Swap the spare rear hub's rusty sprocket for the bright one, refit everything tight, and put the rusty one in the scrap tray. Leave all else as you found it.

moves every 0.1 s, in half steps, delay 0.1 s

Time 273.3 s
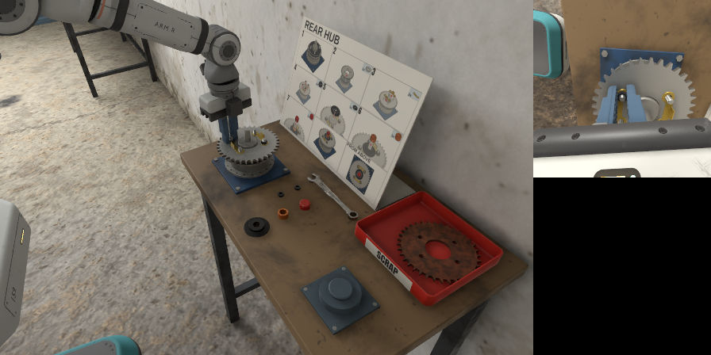C540 R472629442500600500579500561012e404530394

R500494500500490500500
R502492499500492500494
R502494499500502500490
R503496500500514500500
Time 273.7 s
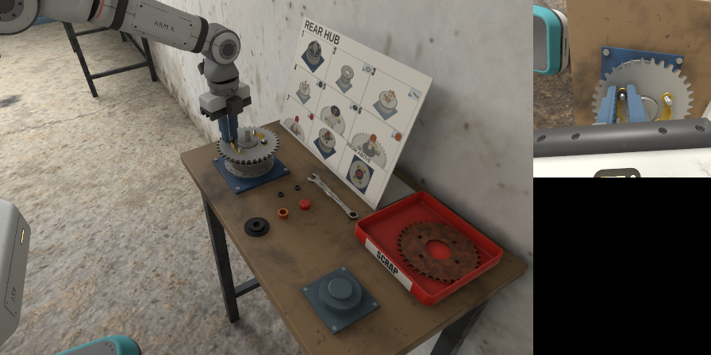C540 R472628442500600500577500564013e404530393

R503496500500536500500
R503496500499554498500
R504496502499566498500
R503496500499560498510
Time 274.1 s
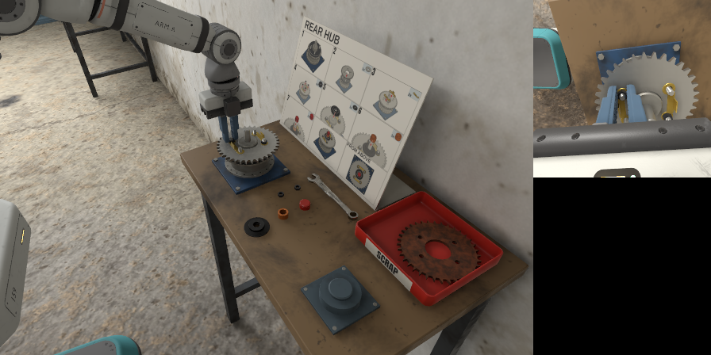C540 R473628442500600500592500540012e404530394

R503496500500526500506
R499500498500484500500
R499502498500446500500
R496500498500420500500
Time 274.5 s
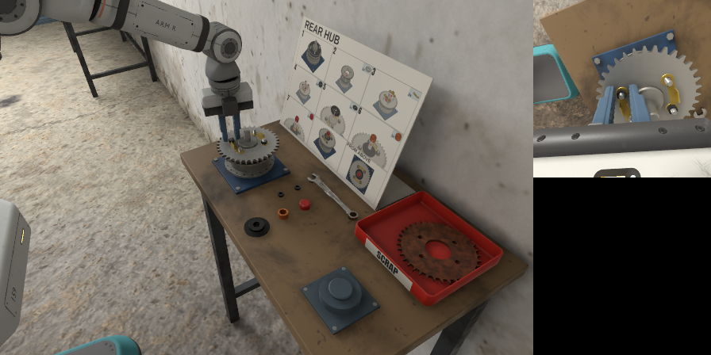C540 R473628442500600500595500532018e404530394

R496500498500410500500
R496500498500410500500
R496502498500422500500
R496504498501438502500
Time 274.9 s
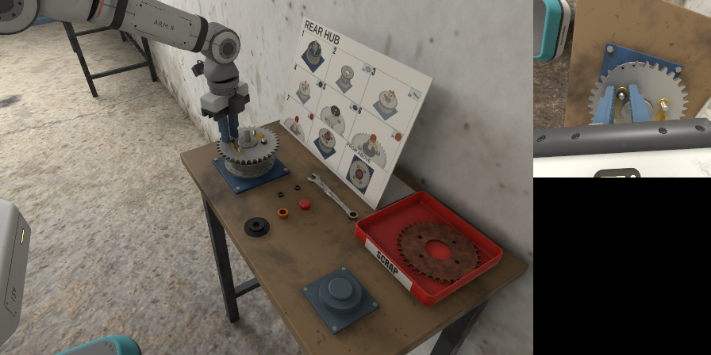C540 R472628442500600500558500582018e404530394

R499504498501462502500
R500502500500482500482
R500500500500496500500
R500500500500504500500
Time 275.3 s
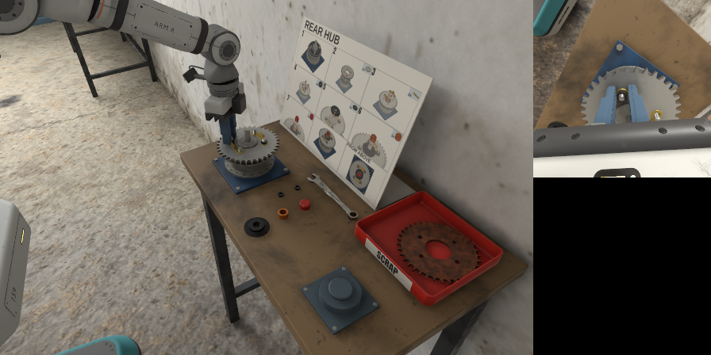C540 R472629441500600500537500593013e404530393

hold
R501500502502508499500
R501500502502530499500
R502500503500556500500
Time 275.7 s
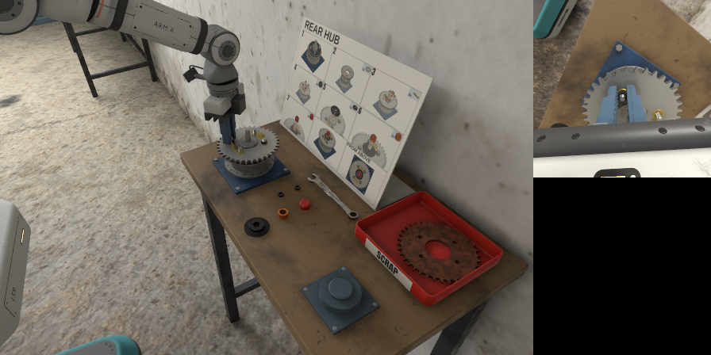C540 R472629441500600500542500591012e404530393

R502500503499568498500
R502500503499566498500
R502500503500542500500
R501500502500516500500
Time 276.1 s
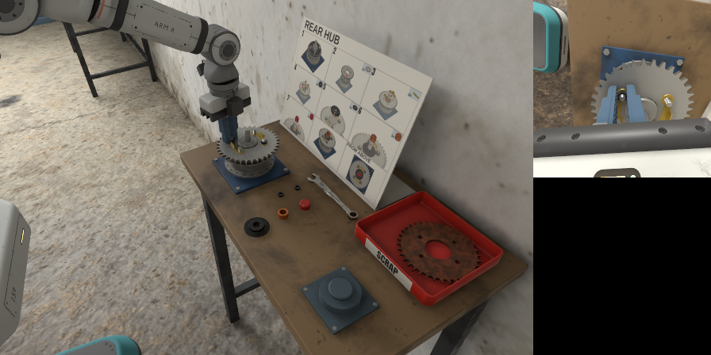C540 R472629442500600500578500562012e404530394

hold
R501500502500500500500
hold
R501500502500498500510
R501498502500496500507
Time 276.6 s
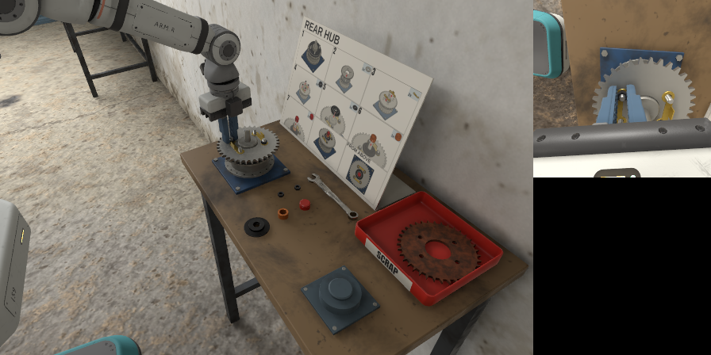C540 R472629442500600500579500561012e404530394

R500498500500492500500
R499496498500490500500
R499494498500492500490
R502494499500502500500
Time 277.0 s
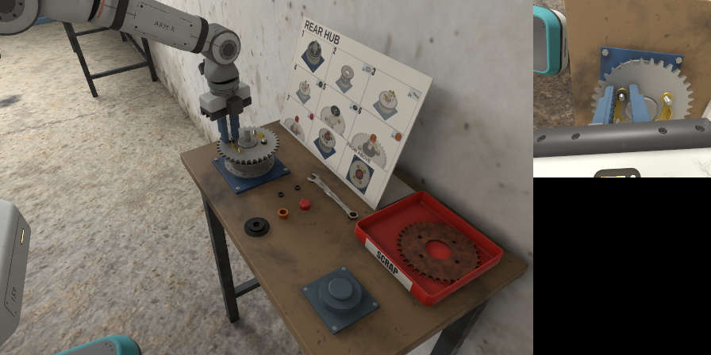C540 R472628442500600500576500565015e404530394

R503496500500514500500
R503496500500536500500
R504496502500556500500
R504496502499566498500
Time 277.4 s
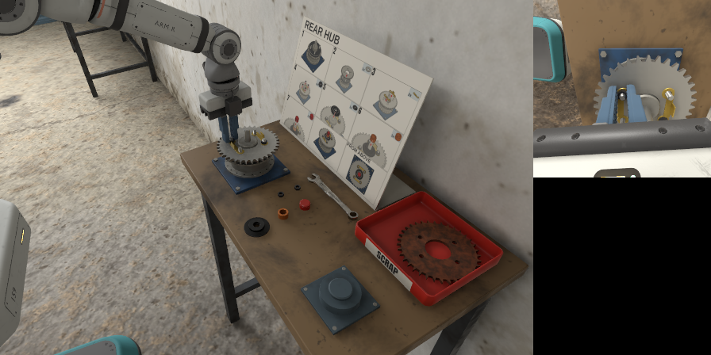C540 R472628442500600500586500551012e404530394

R503496500499562498510
R503496500500526500506
R500496500502484499500
R500496500502446499500
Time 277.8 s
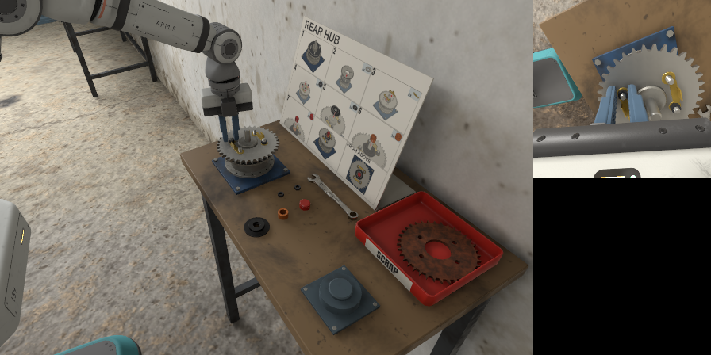C540 R472628442499600500597501524018e404530394

R499502498500422500500
R496500498500410500500
R496500498500410500500
R496502498500422500500
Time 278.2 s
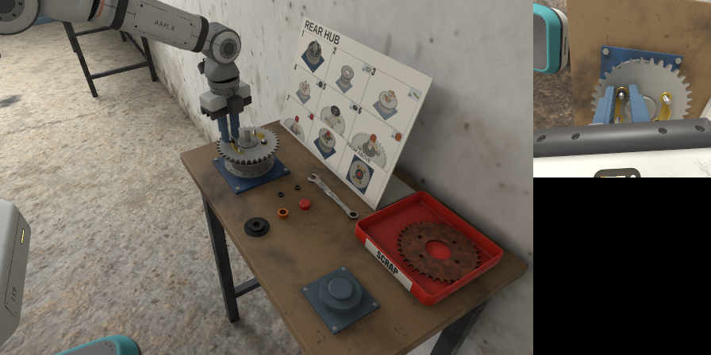C540 R472628442500600500564500577018e404530393

R496506498500438500500
R499504498500462500500
R499502498500482500482
R500500500500496500500
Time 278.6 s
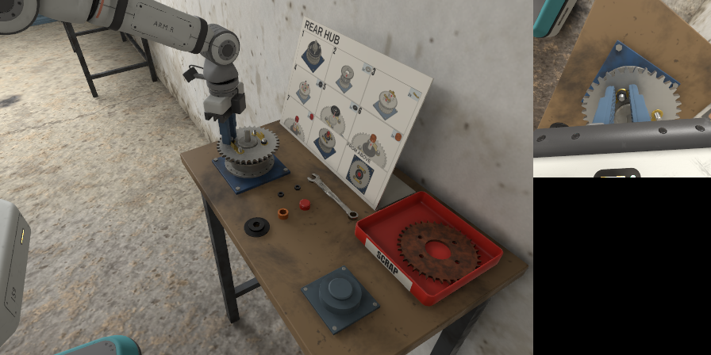C540 R472629442500600500538500593018e404530393

R500500500500504500500
hold
R501498502502508499500
R502498503502530499500
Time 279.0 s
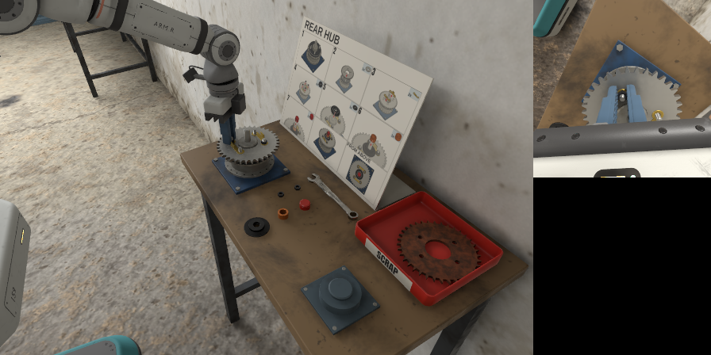C540 R472629441500600500539500592012e404530393

R502498503500556500500
R502498503500568500500
R502498503500568500500
R502498503499546498500
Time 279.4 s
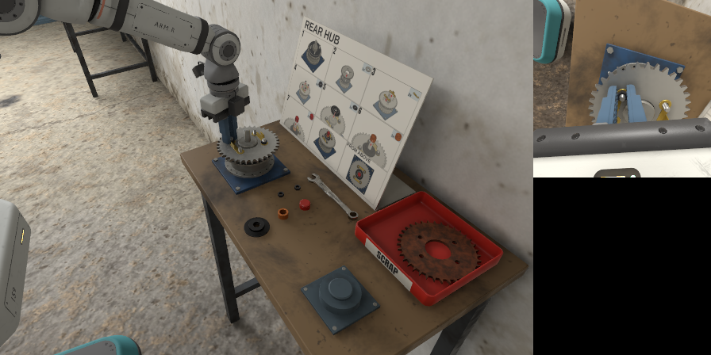C540 R472629442500600500569500572012e404530394

hold
hold
hold
R500500500500500500500
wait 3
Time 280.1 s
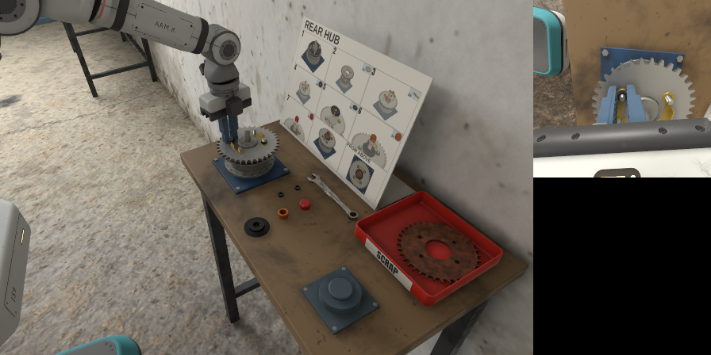C540 R472629442500600499578500562012e404530394

R500498500500498500510
R501494502502496499506
R501476502
R504458495500500500503
R519440479500504500500
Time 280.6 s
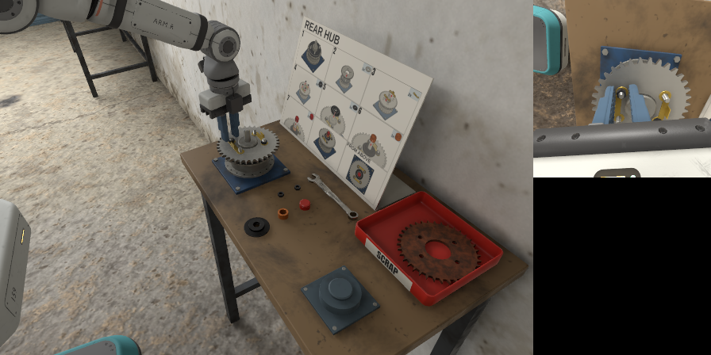C540 R473624442500600500577500564018e403529393

R540434460500508500500
R560450440501512502500
R574478428501516502500
R579512422500516500500
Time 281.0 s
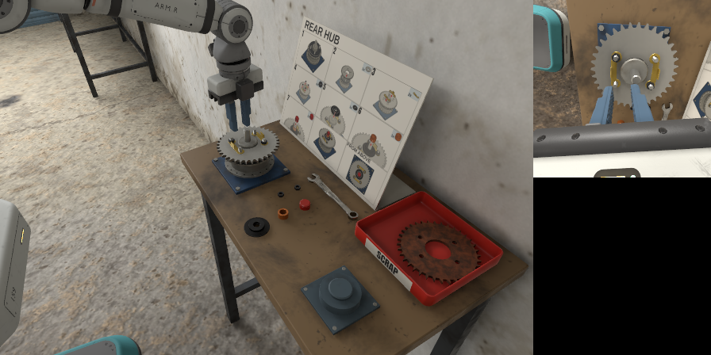C540 R482614433500600500581500559023e405528388

R577536426499514498500
R566560434499512498500
R554578445500510500500
R537584463
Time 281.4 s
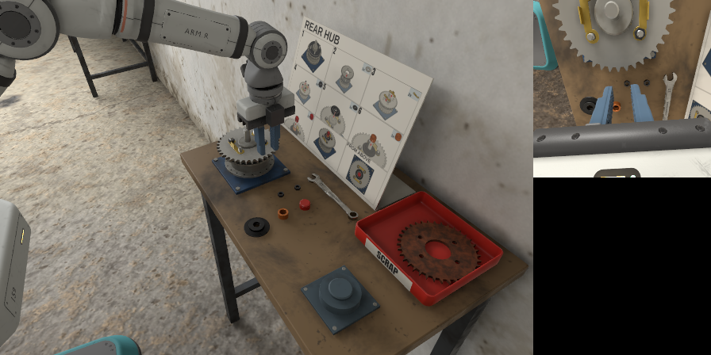C540 R497623418500600500587500550023e415535383

R523578478
R510562490
R504548495
R500526497
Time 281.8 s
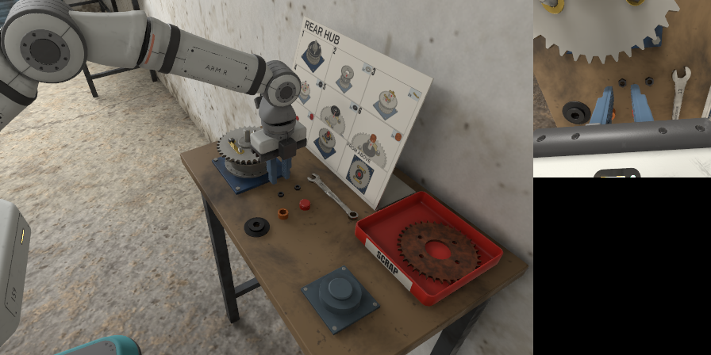C540 R501638414500600500587500549023e422543382

hold
hold
hold
R498512501
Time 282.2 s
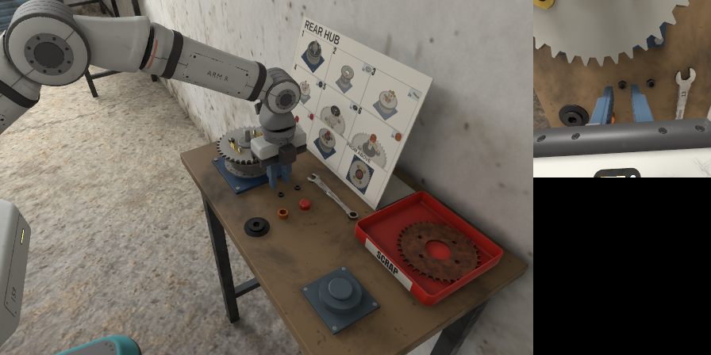C540 R501641414500600500587500549023e423544382

R498524501
R500530500
R500526500
R500520500
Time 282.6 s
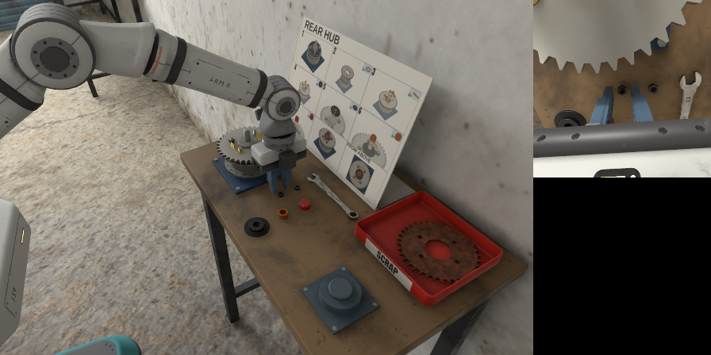C540 R501646414500600500587500549023e424547383

R500514500
R500508500
hold
hold
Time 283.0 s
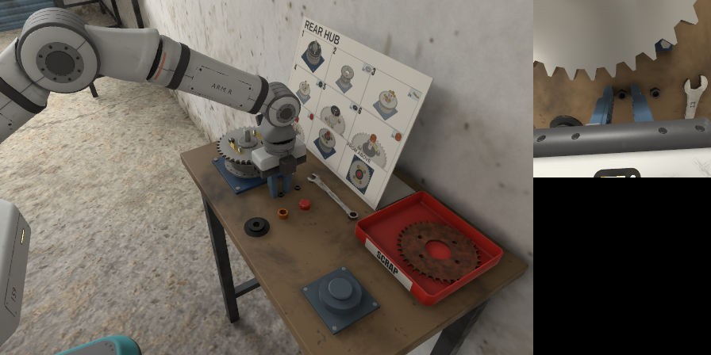C540 R501648414500600500587500549023e424548383

R500498500500500500486
hold
hold
hold
hold
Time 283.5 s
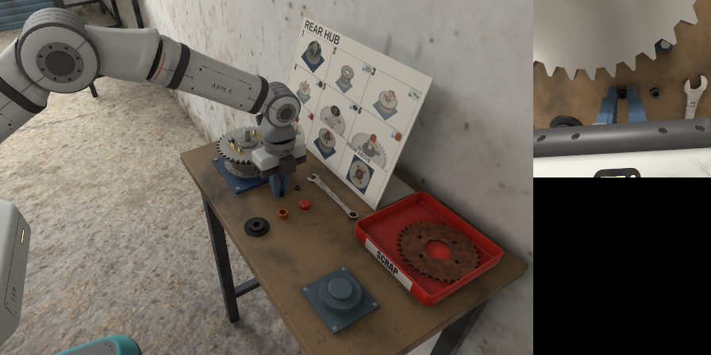C540 R501648414500600500587500549012e424548383

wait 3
R500480500
R498456501500504500500
R494428505500514500500
R486414511500528500500
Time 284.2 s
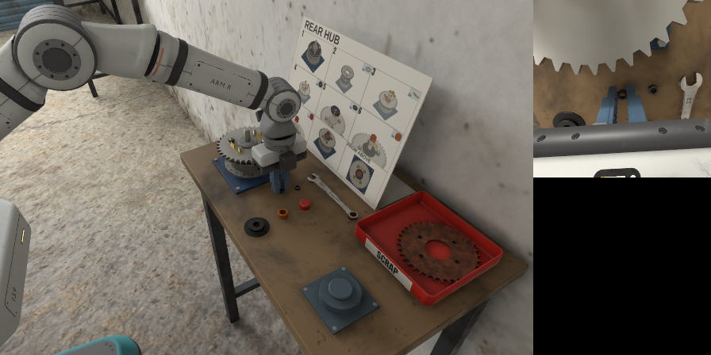C540 R501644414500600500588500548012e423546383

R475412521500556500500
R464422529498580501500
R458442534498594501500
R458458534500598500500
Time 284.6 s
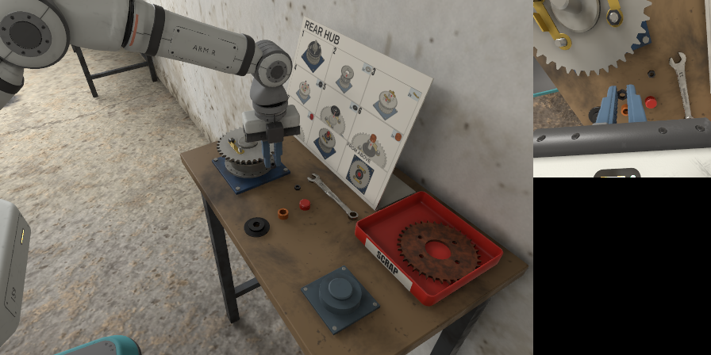C540 R495625419500600500600500505012e415535383

R456474535500600500500
R455482536500600500500
R454494539498596501500
R455504536500586500500
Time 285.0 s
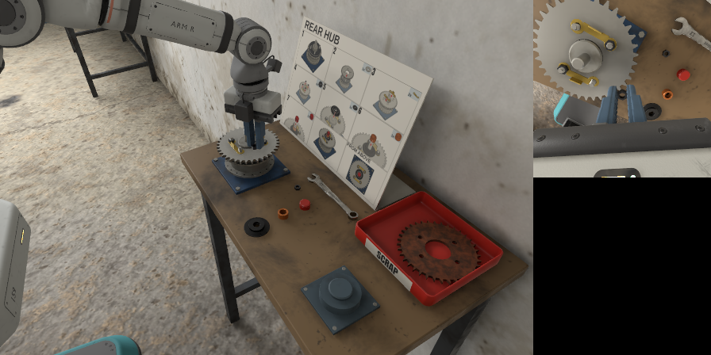C540 R487620425501600500584500445012e409530385

R466514528500556500500
R479520515501526502500
R492516506501508502500
hold
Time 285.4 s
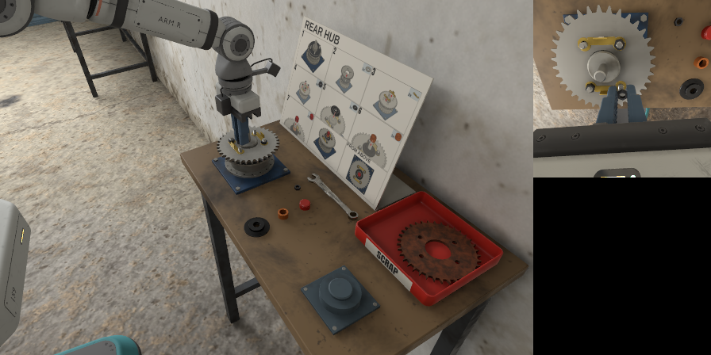C540 R480623431500600500553500415012e406529388

R500500500
hold
hold
hold
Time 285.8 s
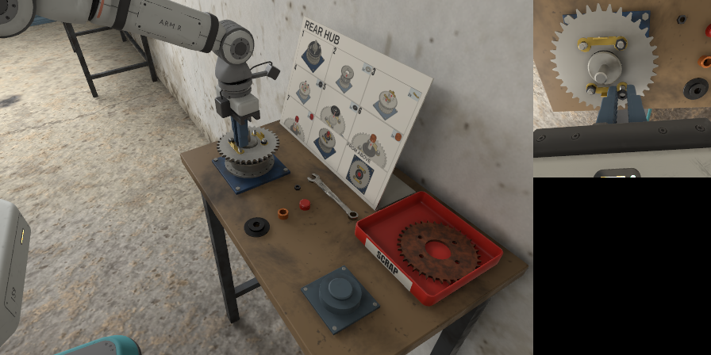C540 R480624431500600500552500415012e406529388

R500504500
R500510500
R499514498
R497512500
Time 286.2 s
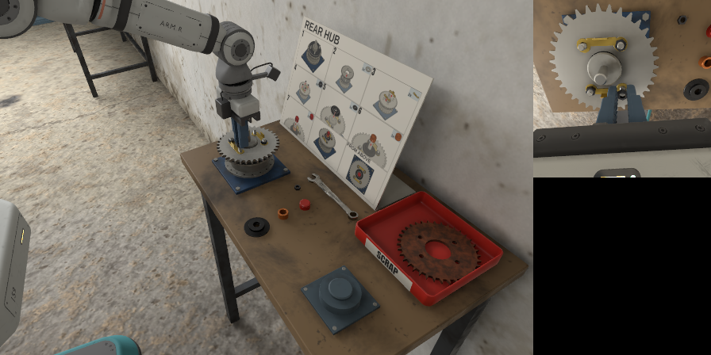C540 R480625431500600500552500415012e407529388

R500510500
R500508500500504500500
R500506500500528500500
R500502497500558500500
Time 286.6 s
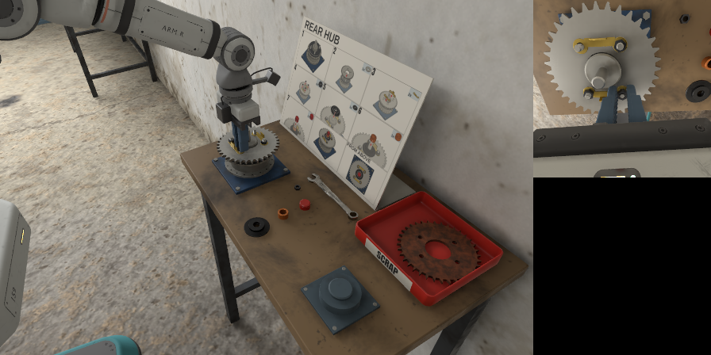C540 R480627431500600500552500414012e407530388

R500502497500588500500
R499502496500608500500
R499502496500618500500
R499502496500620500500
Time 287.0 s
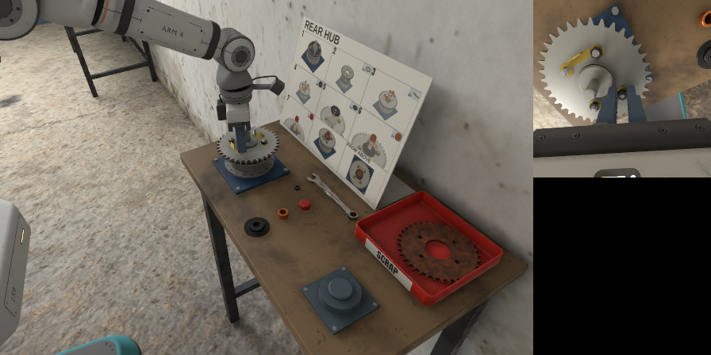C540 R480627430500600500487500401012e407530388

R498502497498620501500
R496502498498620501500
R496502498499620498500
R494502499499618498500
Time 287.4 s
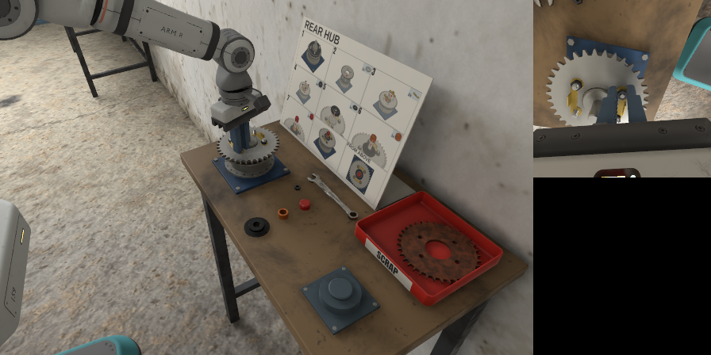C540 R480627429500600500416500446012e407529387

R494502499500606500500
R496502501500580500510
R498502501500504500506
R503504500500426500500
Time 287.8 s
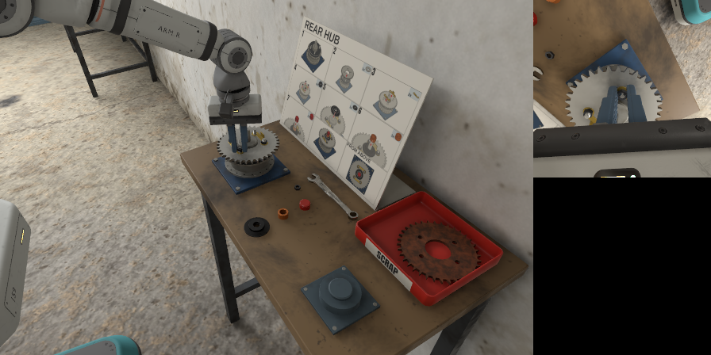C540 R479627429501600500400501507012e406529387

R504504502501384502500
R504502502501374502500
R504500502500374500500
R502498503500376500500
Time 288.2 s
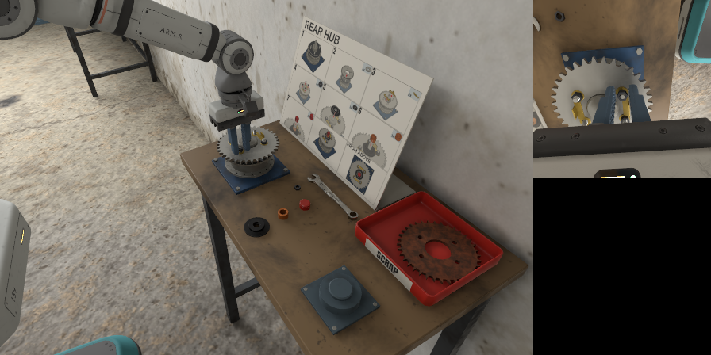C540 R480628429500600500426500433018e407530388

R502498506500376500500
R501498504500376500500
R499500506500376500500
R498500504500392500491
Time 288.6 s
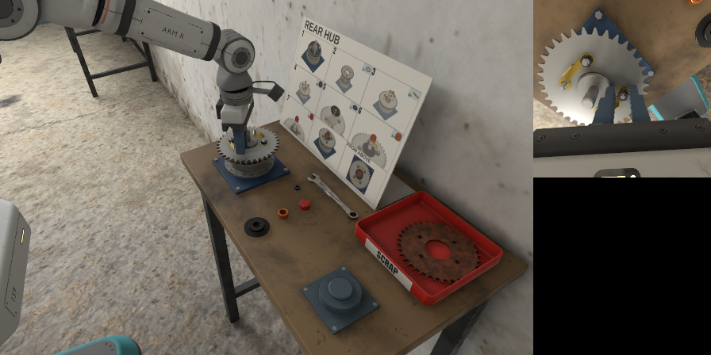C540 R480628430500600500494500400018e407530388

R500500500500474500500
R500498497500566500500
R500498497500614500500
R499498496500624500500
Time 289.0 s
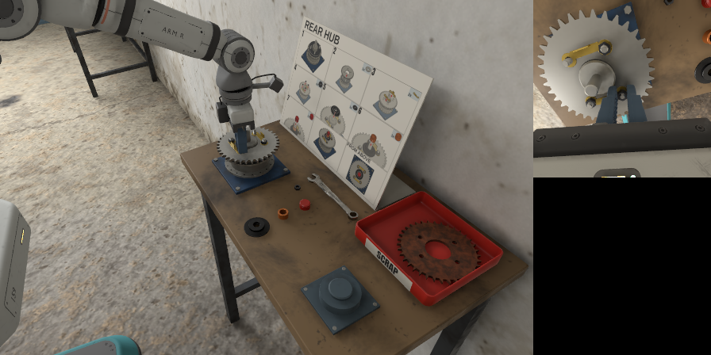C540 R480628431500600500516500401013e407530388

R499498496500624500500
R498498497500624500500
R498498497499624498500
R496498498499624498500
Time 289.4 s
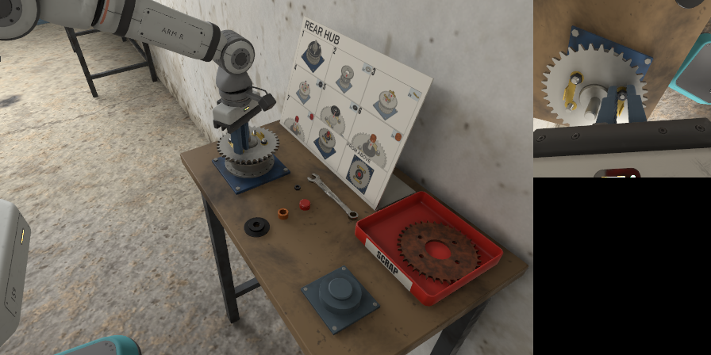C540 R480628430500600500433500425013e407530388

R496498498500624500500
R496498498500608500510
R499498498500526500506
R502498499500436500500
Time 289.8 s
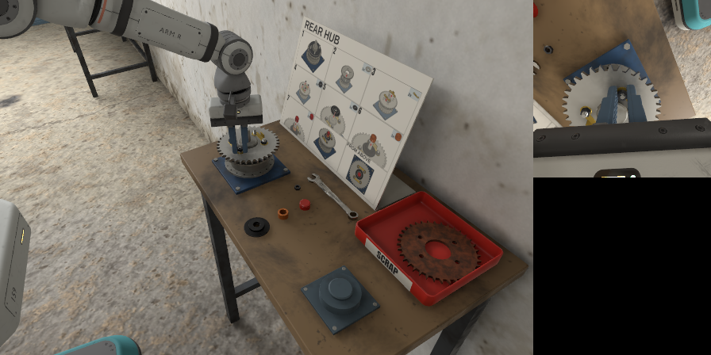C540 R479628429500600500400500501013e407529387

R503500500500386500500
R504502502500376500500
R504500505500376500500
R502500503500376500500
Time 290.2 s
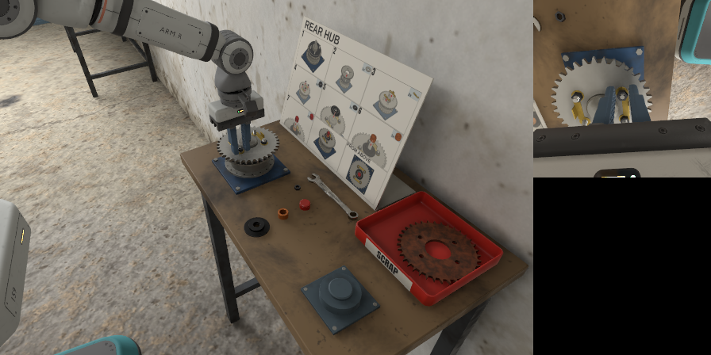C540 R480628430500600500426500433019e407530388

R501500504500376500500
R501498504501376502500
R499498506501376502500
R500500503500392500491
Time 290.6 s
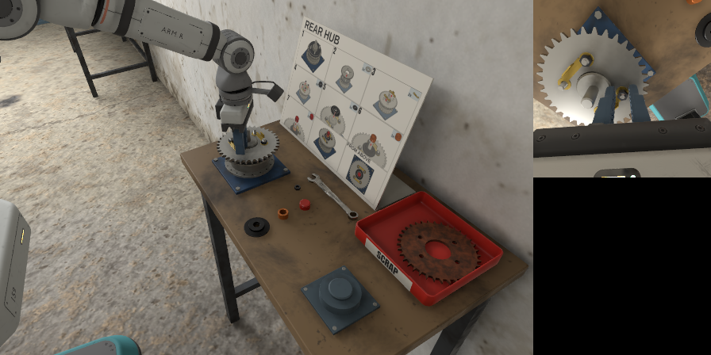C540 R480628431500600500505500400019e407530388

R500500500500474500500
R500500497500564500500
R501500494500614500500
R499500496500624500500
